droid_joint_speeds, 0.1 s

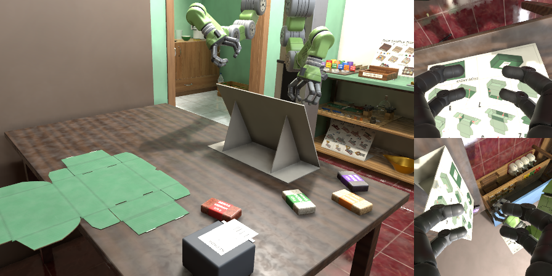R joints -32 40 30 47 111 -151 -60, 448 238 342, -44 53 -72, -88 -9 47, 47, tips 18 -32 131, 18 31 130, -18 31 130, -18 -32 130. L joints 67 -29 70 79 76 -149 -89, 281 509 203, 26 0 -97, 0 100 0, 47, tips 18 31 130, 18 -32 130, -18 -32 130, -18 32 130. Torso joints 718. Base. Camera 1180 1545 544, -40 -85 -35, -91 42 2

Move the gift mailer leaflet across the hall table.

[-0.01, -0.03, 0.03, 0.01, 0.01, -0.01, 0.02, 0.63, 0.000, 0.000, 0.000, 0.000, 0.000, 0.000, 0.000, 0.000, 0.000, 0.000, 0.000, 0.000, 0.02, -0.01, 0.01, 0.01, 0.01, -0.01, -0.01, 0.62, 0.000, 0.000, 0.000, 0.000, 0.000, 0.000, 0.000, 0.000, 0.000, 0.000, 0.000, 0.000, 0.000, 0.149, 0.235, 0.16]
